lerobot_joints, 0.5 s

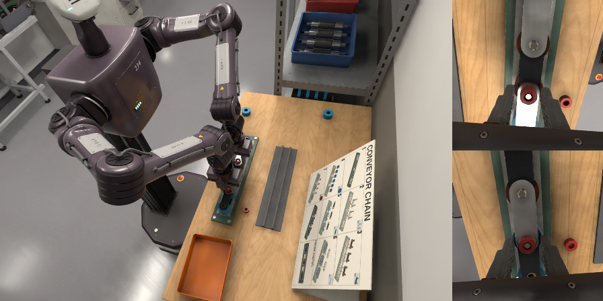R joints 105 29 -123 105 -62 5 74, 450 -129 69, 0 0 -100, 100 0 0, 34. L joints 103 6 -121 92 -60 12 86, 451 -4 70, 0 0 -100, -100 0 0, 34. Torso joints 799. Base. Camera 692 -545 944, -28 53 -80, 94 31 -12
{"right_j1.pos": 104.6, "right_j2.pos": 29.4, "right_j3.pos": -123.3, "right_j4.pos": 105.3, "right_j5.pos": -61.7, "right_j6.pos": 5.2, "right_j7.pos": 73.5, "right_grip.pos": 31, "left_j1.pos": 103.3, "left_j2.pos": 5.8, "left_j3.pos": -120.8, "left_j4.pos": 92.4, "left_j5.pos": -60.3, "left_j6.pos": 12.0, "left_j7.pos": 86.4, "left_grip.pos": 31, "t1.pos": 799.5, "forward.pos": 0.0, "left.pos": 0.0, "turn_left.pos": 0.0}

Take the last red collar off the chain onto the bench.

{"right_j1.pos": 104.8, "right_j2.pos": 29.4, "right_j3.pos": -123.3, "right_j4.pos": 105.2, "right_j5.pos": -61.6, "right_j6.pos": 5.5, "right_j7.pos": 73.3, "right_grip.pos": 0, "left_j1.pos": 103.4, "left_j2.pos": 6.0, "left_j3.pos": -120.8, "left_j4.pos": 92.7, "left_j5.pos": -60.3, "left_j6.pos": 12.0, "left_j7.pos": 86.4, "left_grip.pos": 0, "t1.pos": 798.5, "forward.pos": 0.1, "left.pos": 0.2, "turn_left.pos": 0.0}
